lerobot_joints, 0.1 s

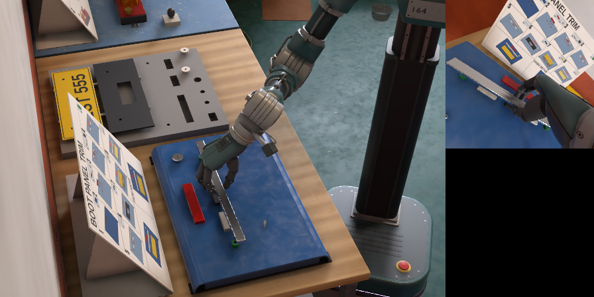R joints 12 24 5 99 -6 -90 52, 516 -400 86, 0 1 -100, 53 -85 -1, 18, tips 15 33 125, 24 66 126, 6 66 125, -10 42 57, -22 41 53. Torso joints 759. Base. Camera 1623 -112 1271, -71 -18 -68, -26 97 1
{"j1.pos": 11.8, "j2.pos": 24.3, "j3.pos": 4.9, "j4.pos": 99.0, "j5.pos": -5.7, "j6.pos": -90.0, "j7.pos": 51.7, "grip.pos": 19, "thumb_x.pos": 15.2, "thumb_y.pos": 32.8, "thumb_z.pos": 124.8, "index_x.pos": 23.9, "index_y.pos": 65.9, "index_z.pos": 125.5, "middle_x.pos": 6.1, "middle_y.pos": 66.4, "middle_z.pos": 125.4, "ring_x.pos": -10.3, "ring_y.pos": 41.8, "ring_z.pos": 57.3, "little_x.pos": -21.8, "little_y.pos": 41.2, "little_z.pos": 52.6, "t1.pos": 759.3, "forward.pos": 0.0, "left.pos": 0.0, "turn_left.pos": 0.0}

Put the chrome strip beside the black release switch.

{"j1.pos": 12.1, "j2.pos": 24.3, "j3.pos": 4.8, "j4.pos": 98.5, "j5.pos": -5.8, "j6.pos": -90.2, "j7.pos": 51.7, "grip.pos": 4, "thumb_x.pos": 15.8, "thumb_y.pos": 39.8, "thumb_z.pos": 122.9, "index_x.pos": 23.3, "index_y.pos": 61.8, "index_z.pos": 124.6, "middle_x.pos": 6.0, "middle_y.pos": 63.6, "middle_z.pos": 124.6, "ring_x.pos": -10.5, "ring_y.pos": 42.0, "ring_z.pos": 56.9, "little_x.pos": -21.1, "little_y.pos": 40.4, "little_z.pos": 53.3, "t1.pos": 759.3, "forward.pos": -0.1, "left.pos": 0.1, "turn_left.pos": 0.0}
